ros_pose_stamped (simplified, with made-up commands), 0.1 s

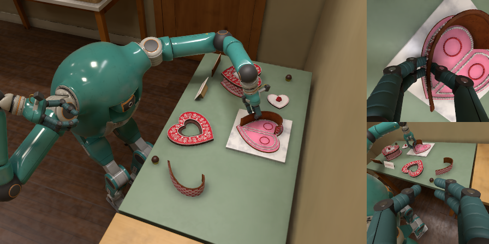R 250 -272 1102, 55 67 -50, 71 -69 -13, 22, tips 0 -20 145, 12 19 147, -12 19 147. L 594 344 856, 19 18 -97, 87 -50 8, 1, tips 0 10 145, 12 -8 146, -12 -9 147. Base. Camera 1003 -574 1838, -46 51 -73, 76 65 -2
right_pose: {position: {x: 0.2504, y: -0.2723, z: 1.1022}, orientation: {x: -0.809, y: -0.308, z: -0.436, w: 0.247}}
right_gripper: {position: 0.0223}
right_thumb: {thumb_x: 0.0000, thumb_y: -0.0205, thumb_z: 0.1452}
right_index: {index_x: 0.0115, index_y: 0.0189, index_z: 0.1469}
right_middle: {middle_x: -0.0115, middle_y: 0.0189, middle_z: 0.1469}
left_pose: {position: {x: 0.5940, y: 0.3445, z: 0.8562}, orientation: {x: -0.856, y: -0.501, z: -0.126, w: 0.029}}
left_gripper: {position: 0.0008}
left_thumb: {thumb_x: 0.0000, thumb_y: 0.0095, thumb_z: 0.1453}
left_index: {index_x: 0.0115, index_y: -0.0080, index_z: 0.1462}
left_middle: {middle_x: -0.0115, middle_y: -0.0087, middle_z: 0.1466}
base: {forward: 0.0000, left: 0.0000, turn_left: 0.000}

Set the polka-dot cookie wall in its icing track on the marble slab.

right_pose: {position: {x: 0.2505, y: -0.2722, z: 1.1022}, orientation: {x: -0.809, y: -0.308, z: -0.436, w: 0.247}}
right_gripper: {position: 0.0225}
right_thumb: {thumb_x: 0.0000, thumb_y: -0.0204, thumb_z: 0.1453}
right_index: {index_x: 0.0115, index_y: 0.0193, index_z: 0.1470}
right_middle: {middle_x: -0.0115, middle_y: 0.0193, middle_z: 0.1470}
left_pose: {position: {x: 0.5942, y: 0.3449, z: 0.8561}, orientation: {x: -0.855, y: -0.502, z: -0.126, w: 0.029}}
left_gripper: {position: 0.0009}
left_thumb: {thumb_x: 0.0000, thumb_y: 0.0111, thumb_z: 0.1453}
base: {forward: 0.0002, left: 0.0000, turn_left: 0.000}
